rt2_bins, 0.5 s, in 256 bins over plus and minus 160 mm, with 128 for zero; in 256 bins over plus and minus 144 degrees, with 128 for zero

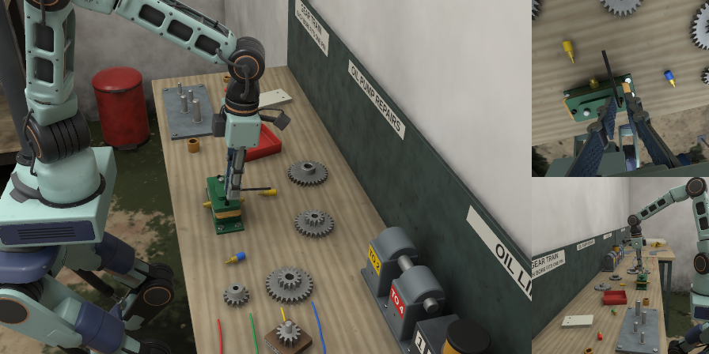R 392 -117 99, -13 -2 -99, 15 -99 0, 18. Base. Camera 387 -1051 814, 6 80 -60, 100 -8 0

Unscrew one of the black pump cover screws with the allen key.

0 128 128 125 128 128 128 255 128 128 128
